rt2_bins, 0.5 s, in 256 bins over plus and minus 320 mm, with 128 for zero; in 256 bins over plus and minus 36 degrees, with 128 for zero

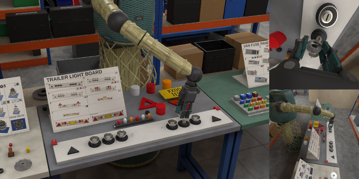R 869 -6 88, -1 -20 -98, 100 -4 -1, 45. Base. Camera 2150 -791 1058, -81 32 -49, 36 93 1

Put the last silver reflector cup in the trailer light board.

0 133 131 124 128 129 132 176 128 128 128
